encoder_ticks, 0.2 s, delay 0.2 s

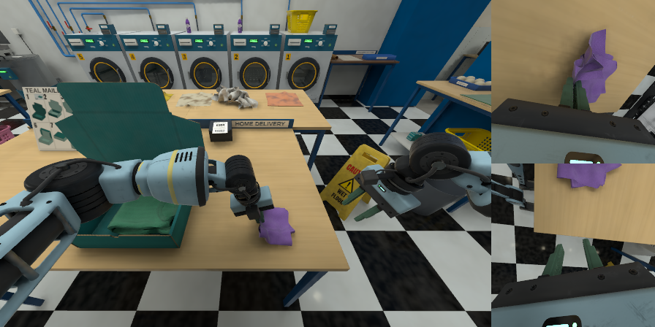R joints 110 71 -85 120 -85 77 -63, 437 -293 124, 7 26 -96, 93 33 16, 37. L joints 106 15 -94 96 -98 68 -95, 458 -45 38, 0 -29 -96, 6 -96 28, 3. Torso joints 418. Base. Head 0 42. Camera 191 0 513, 74 0 -67, 0 -100 0
3296,2857,1085,3410,1085,2923,1332,37,3249,2224,978,3141,937,2822,962,3,418,0,0,2048,2047,2526

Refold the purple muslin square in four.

3289,2857,1082,3411,1077,2915,1331,37,3239,2249,974,3156,929,2810,952,5,418,0,0,2048,2047,2526
